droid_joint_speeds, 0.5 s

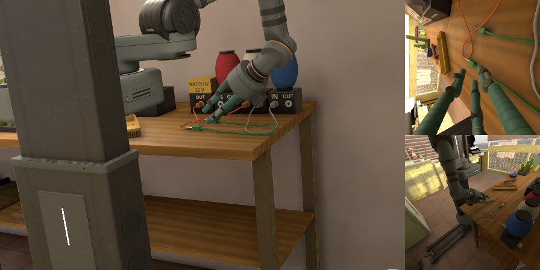R joints 78 -53 58 114 -96 -64 -123, 422 -57 833, 9 78 -61, 82 -41 -40, 33. Torso joints 742. Base. Camera -817 -718 1127, 85 48 -24, 47 -88 -10

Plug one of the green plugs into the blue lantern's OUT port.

[0.01, -0.10, 0.18, -0.12, 0.20, -0.18, -0.01, 0.74, 0.003, 0.000, 0.000, 0.000]
